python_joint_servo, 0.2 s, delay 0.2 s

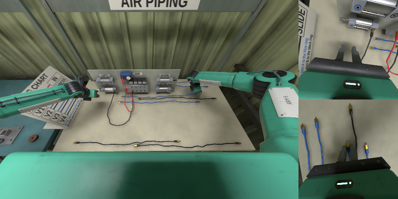R joints 82 36 -116 70 -110 78 -47, 680 -415 43, 0 -50 -87, -100 -1 0, 13. L joints 74 71 -98 112 50 -51 56, 588 395 120, 50 0 -87, -1 -100 0, 24. Torso joints 768. Base. Head 0 53. Camera 131 1 690, 60 0 -80, 0 -100 0
right.servo_j([1.436, 0.632, -2.025, 1.218, -1.928, 1.358, -0.826])
right.gripper.move(0.013)
left.servo_j([1.297, 1.238, -1.703, 1.954, 0.876, -0.897, 0.981])
left.gripper.move(0.024)
torso.move(0.768)
base.move(0.000, 0.000, 0.000)
head.move(0.002, 0.926)

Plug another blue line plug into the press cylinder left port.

right.servo_j([1.463, 0.645, -2.018, 1.243, -1.919, 1.386, -0.832])
right.gripper.move(0.000)
left.servo_j([1.297, 1.238, -1.703, 1.953, 0.876, -0.898, 0.981])
